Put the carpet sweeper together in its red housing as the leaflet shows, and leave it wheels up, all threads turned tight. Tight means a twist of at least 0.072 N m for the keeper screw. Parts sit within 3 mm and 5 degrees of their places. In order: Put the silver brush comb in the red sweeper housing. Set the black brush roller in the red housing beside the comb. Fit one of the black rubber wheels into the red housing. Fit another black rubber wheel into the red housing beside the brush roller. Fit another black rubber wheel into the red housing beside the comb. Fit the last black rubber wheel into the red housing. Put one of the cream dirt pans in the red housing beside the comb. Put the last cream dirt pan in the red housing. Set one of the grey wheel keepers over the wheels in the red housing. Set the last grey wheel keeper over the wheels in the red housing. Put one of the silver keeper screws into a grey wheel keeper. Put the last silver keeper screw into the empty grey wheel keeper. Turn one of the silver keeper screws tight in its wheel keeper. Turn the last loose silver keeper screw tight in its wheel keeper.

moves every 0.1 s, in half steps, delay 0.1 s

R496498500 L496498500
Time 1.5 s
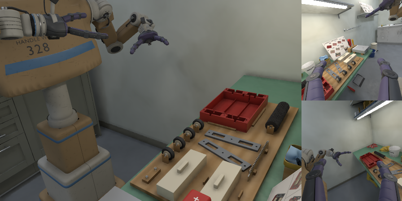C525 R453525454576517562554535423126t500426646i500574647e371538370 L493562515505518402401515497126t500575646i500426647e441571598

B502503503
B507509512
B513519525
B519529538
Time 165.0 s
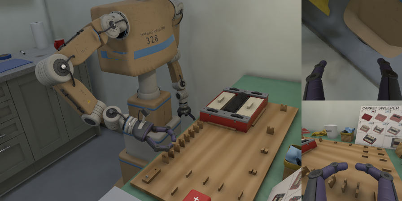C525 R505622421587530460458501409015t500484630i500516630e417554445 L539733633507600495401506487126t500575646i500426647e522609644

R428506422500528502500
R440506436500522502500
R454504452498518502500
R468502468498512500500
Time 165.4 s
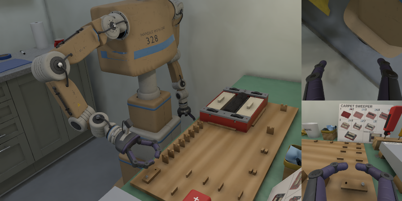C525 R491624405579531446443500418015t500484630i500516630e415553446 L539733633507600495401506487126t500575646i500426647e522609644

R484498484500508500500
hold
hold
hold
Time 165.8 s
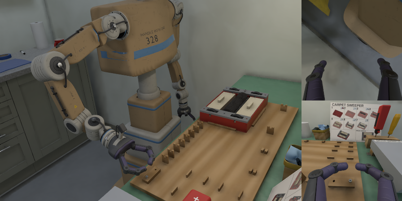C525 R488624402576531443440500420015t500484630i500516630e415553446 L539733633507600495401506487126t500575646i500426647e522609644

hold
hold
R502498506
hold
hold
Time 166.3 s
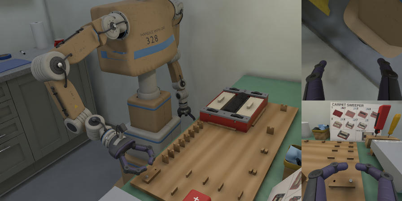C525 R488625403576531443440500420015t500484630i500516630e415553446 L539733633507600495401506487126t500575646i500426647e522609644

hold
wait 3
R494514506
R490530510
R488540510
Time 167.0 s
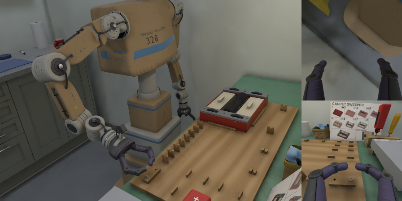C525 R487628403576531443440500420015t500484630i500516630e416556446 L539733633507600495401506487126t500575646i500426647e522609644

R490538508
R494532506
R498522504
hold
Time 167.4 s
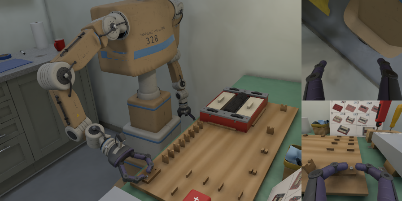C525 R486635404576531443440500420015t500484630i500516630e418562447 L539733633507600495401506487126t500575646i500426647e522609644

hold
hold
Rt500506500i500495500
hold
R500498502
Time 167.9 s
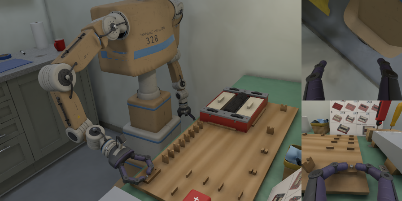C525 R486636404576531443440500420011t500486630i500514630e418563447 L539733633507600495401506487126t500575646i500426647e522609644

Rt500504500i500495500
Ri500495500
Rt500498500i500499500
Rt500500499i500497498
